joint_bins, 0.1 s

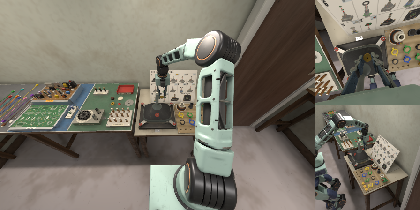R joints 11 46 33 84 -28 58 -155, 590 101 181, 0 -1 -100, 6 -100 1, 27. Torso joints 327. Base. Camera -2 135 752, 66 0 -75, 0 -100 0

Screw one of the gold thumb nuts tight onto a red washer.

121 135 131 118 124 131 119 43 128 128 128 128
